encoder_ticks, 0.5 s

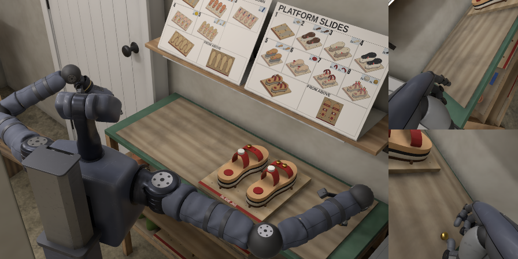R joints 96 104 -89 65 113 -71 -50, 336 -731 840, 0 0 -100, 99 14 0, 13, tips 17 27 107, 17 67 107, 6 44 74, -10 40 66, -21 39 60. L joints 81 68 -58 118 97 -75 1, 462 222 922, 0 0 -100, -64 77 0, 72, tips 15 12 123, 15 -105 123, 6 -43 74, -10 -41 66, -22 -39 60. Torso joints 511. Base. Camera -837 -717 1991, 74 32 -59, 39 -92 -1
3144,3234,1036,2791,3338,1239,1474,13,17,27,107,17,67,107,6,44,74,-10,40,66,-21,39,60,2967,2816,1382,3394,3155,1197,2062,72,15,12,123,15,-105,123,6,-43,74,-10,-41,66,-22,-39,60,511,0,0,2048

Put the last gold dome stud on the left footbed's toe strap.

3136,3235,970,2793,3381,1299,1444,13,17,29,106,17,65,107,6,44,74,-10,40,66,-21,39,60,2967,2816,1382,3394,3155,1197,2062,72,15,13,123,15,-105,123,6,-44,74,-10,-41,66,-21,-39,60,511,0,0,2048
